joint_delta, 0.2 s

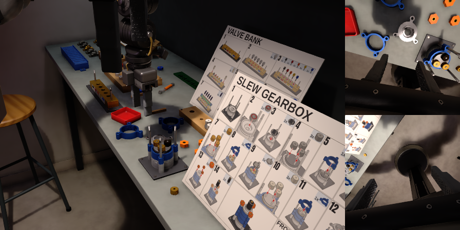R joints 141 6 -97 110 -68 47 -145, 367 -19 444, 0 0 -100, -25 -97 0, 110. L joints 103 74 -115 122 -78 -4 -16, 375 466 127, 1 1 -100, 44 -90 0, 57. Torso joints 782. Camera 385 -447 567, 7 89 -46, 100 -9 -1

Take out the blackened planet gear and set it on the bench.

R505501500495498506495500 L534406473501520532568496 T496
